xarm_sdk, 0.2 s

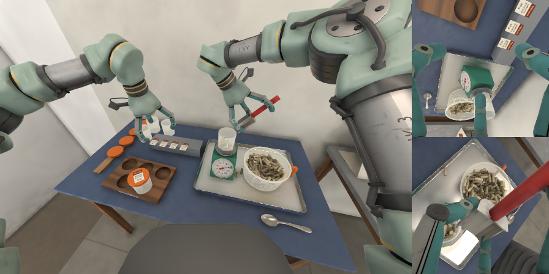R 562 -165 1098, 6 -63 -78, -100 -9 0, 88, tips 0 -11 147, 67 40 145, -53 42 145. L 514 181 1068, 16 -7 -98, 80 60 8, 96, tips 0 56 146, 48 -28 146, -49 -28 146. Base. Head 0 40. Camera 112 2 1369, 76 0 -65, 0 -100 0
right.set_servo_cartesian([562.2, -164.7, 1098.4, -180.0, -39.0, -84.7])
right.set_gripper_position(529)
right.move_thumb(0.0, -10.7, 147.1)
right.move_index(67.0, 40.4, 144.6)
right.move_middle(-53.4, 41.8, 145.2)
left.set_servo_cartesian([514.3, 181.5, 1068.0, 175.1, 8.7, 126.3])
left.set_gripper_position(576)
left.move_thumb(0.0, 56.4, 146.4)
left.move_index(48.2, -27.8, 146.2)
left.move_middle(-48.9, -28.1, 146.3)
base.move(0.0, 0.0, 0.0)
head.move(0.0, 40.1)

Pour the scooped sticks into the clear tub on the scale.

right.set_servo_cartesian([529.2, -188.4, 1073.4, -180.6, -40.1, -103.3])
right.set_gripper_position(441)
right.move_thumb(0.0, 11.7, 133.4)
right.move_index(65.9, 30.9, 146.2)
right.move_middle(-48.4, 20.5, 146.8)
left.set_servo_cartesian([513.8, 181.1, 1068.3, 175.0, 8.7, 126.2])
left.set_gripper_position(577)
left.move_thumb(0.0, 56.6, 146.3)
left.move_index(48.4, -28.0, 146.2)
left.move_middle(-49.0, -27.7, 146.2)
base.move(0.0, -0.1, 0.0)
head.move(0.1, 40.1)
